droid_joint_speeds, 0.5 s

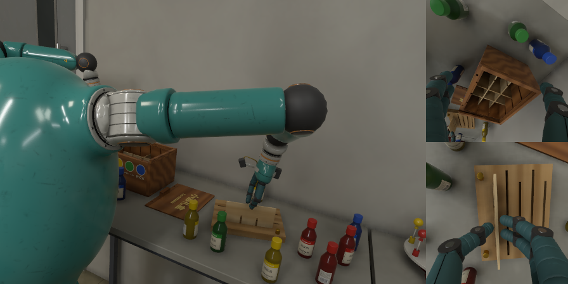R joints 81 98 -90 105 109 -62 -2, 391 -420 102, 1 18 -98, 94 34 7, 9, tips 0 -14 146, 12 12 147, -12 13 146. L joints 85 81 -65 121 -79 73 84, 411 201 209, 10 -25 -96, 91 42 -1, 126, tips 0 75 145, 12 -74 147, -12 -74 147. Torso joints 477. Base. Camera -456 -618 541, 88 37 -29, 42 -90 12

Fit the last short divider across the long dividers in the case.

[-0.04, -0.03, -0.02, -0.01, -0.02, 0.06, 0.01, 0.93, 0.000, 0.000, 0.000, 0.000, 0.000, 0.000, 0.000, 0.000, 0.000, 0.00, 0.00, 0.00, 0.00, 0.00, 0.00, 0.00, 0.00, 0.000, 0.000, 0.000, 0.000, 0.000, 0.000, 0.000, 0.000, 0.000, 0.000, 0.000, 0.000, 0.000]
